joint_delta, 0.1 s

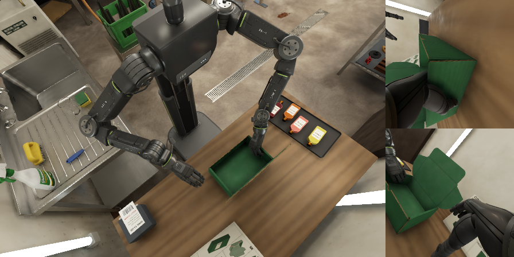R joints -29 57 9 131 38 -37 18, 423 -292 173, 32 11 -94, 89 29 34, 81, tips 13 -11 103, 18 89 104, 4 90 105, -11 90 102, -24 88 86. L joints 75 26 -127 88 -11 -18 43, 535 45 27, 64 5 -77, 2 100 8, 4, tips 15 -31 104, 19 -48 104, 3 -48 105, -10 -47 102, -23 -46 92. Torso joints 859. Base. Camera 584 -332 945, -38 21 -90, 65 75 -10

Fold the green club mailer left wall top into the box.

R500500500501500499500500t500500500i500499500r500500500l500500500 L489516521506478509499496t501493497i500502499m500502500r500500499l500500500 B500500500
